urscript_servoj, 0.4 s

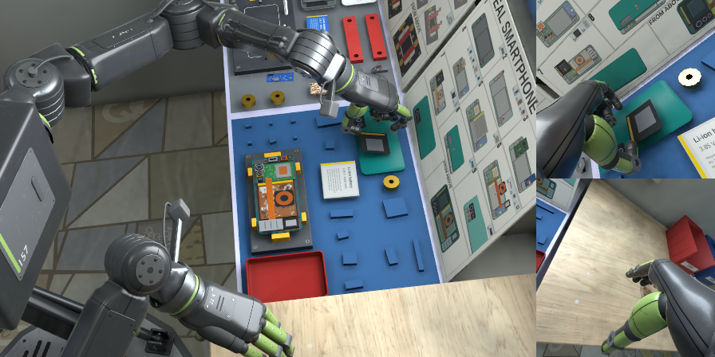R joints 99 43 -68 110 -108 98 -119, 491 -155 175, 0 0 -100, 100 0 0, 96, tips 15 -12 123, 21 106 124, 4 106 125, -13 107 122, -28 104 102. L joints 75 55 -65 87 55 -74 43, 603 369 18, 0 0 -100, -97 -24 0, 33, tips 15 -13 109, 15 -79 110, 7 -43 74, -10 -40 66, -22 -39 59. Torso joints 262. Base. Camera 740 -680 1264, -20 58 -79, 97 20 -9
servoj([1.7309, 0.7586, -1.1887, 1.9161, -1.8886, 1.7118, -2.0714]) # right
rq_move(0) # right
set_thumb([0.015, -0.012, 0.123]) # right
set_index([0.021, 0.106, 0.124]) # right
set_middle([0.004, 0.106, 0.125]) # right
set_ring([-0.013, 0.107, 0.122]) # right
set_little([-0.028, 0.104, 0.102]) # right
servoj([1.3142, 0.9637, -1.1350, 1.5102, 0.9645, -1.2992, 0.7537]) # left
rq_move(166) # left
set_thumb([0.015, -0.013, 0.109]) # left
set_index([0.015, -0.079, 0.110]) # left
set_middle([0.007, -0.043, 0.074]) # left
set_ring([-0.010, -0.040, 0.066]) # left
set_little([-0.022, -0.039, 0.059]) # left
set_torso([0.262])
set_base([0.000, 0.000, 0.0000])

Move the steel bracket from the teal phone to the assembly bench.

servoj([1.3291, 1.0051, -1.0918, 1.6189, 1.1090, -1.2920, 0.5523]) # left
rq_move(210) # left
set_thumb([0.017, -0.023, 0.107]) # left
set_index([0.017, -0.067, 0.108]) # left
set_little([-0.021, -0.039, 0.059]) # left
set_base([0.000, 0.000, 0.0001])
